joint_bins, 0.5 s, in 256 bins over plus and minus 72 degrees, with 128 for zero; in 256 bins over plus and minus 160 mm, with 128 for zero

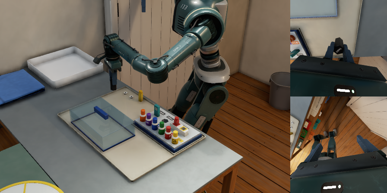R joints -7 118 27 128 124 -87 46, 306 -294 350, 0 0 -100, 0 -100 0, 110. L joints 63 43 -66 101 72 -98 76, 464 198 140, 1 -1 -100, 39 -92 1, 27. Torso joints 438. Base. Camera 353 1710 985, -2 -85 -53, -100 3 0

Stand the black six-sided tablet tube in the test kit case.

128 128 128 128 128 128 128 255 117 167 134 165 137 135 138 49 128 128 128 128
